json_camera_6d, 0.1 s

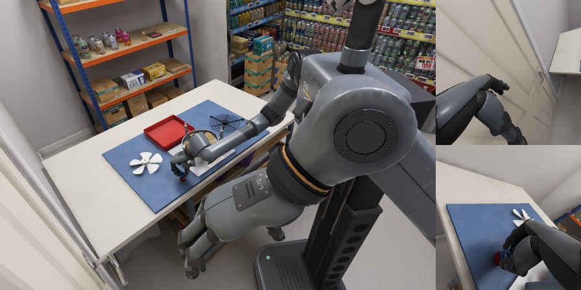R -169 132 1223, 6 77 64, -95 -15 27, 18, tips 17 28 124, 25 61 124, 6 62 125, -14 43 57. L 24 129 357, 5 76 65, 99 -12 6, 96, tips 17 13 122, 29 -106 123, 6 -107 125, -18 -107 121. Base. Camera 946, -5 -76 -65
{"right": {"position": [-0.169, 0.132, 1.223], "rotation": [-0.305, 0.625, -0.719, -0.951, -0.155, 0.269], "gripper": 0.018, "thumb": [0.017, 0.028, 0.124], "index": [0.025, 0.061, 0.124], "middle": [0.006, 0.062, 0.125], "ring": [-0.014, 0.043, 0.057]}, "left": {"position": [0.024, 0.129, 0.357], "rotation": [-0.125, -0.640, 0.758, 0.991, -0.121, 0.061], "gripper": 0.096, "thumb": [0.017, 0.013, 0.122], "index": [0.029, -0.106, 0.123], "middle": [0.006, -0.107, 0.125], "ring": [-0.018, -0.107, 0.121]}, "base": [0.000, 0.000, 0.000]}

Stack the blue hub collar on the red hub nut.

{"right": {"position": [-0.169, 0.138, 1.230], "rotation": [-0.305, 0.624, -0.719, -0.951, -0.155, 0.268], "gripper": 0.003, "thumb": [0.018, 0.035, 0.121], "index": [0.025, 0.059, 0.123], "middle": [0.006, 0.059, 0.123], "ring": [-0.013, 0.042, 0.057]}, "left": {"position": [0.024, 0.129, 0.358], "rotation": [-0.125, -0.640, 0.758, 0.991, -0.121, 0.061], "gripper": 0.096, "thumb": [0.017, 0.013, 0.122], "index": [0.029, -0.106, 0.123], "middle": [0.006, -0.107, 0.125], "ring": [-0.018, -0.107, 0.121]}, "base": [0.000, 0.000, 0.000]}
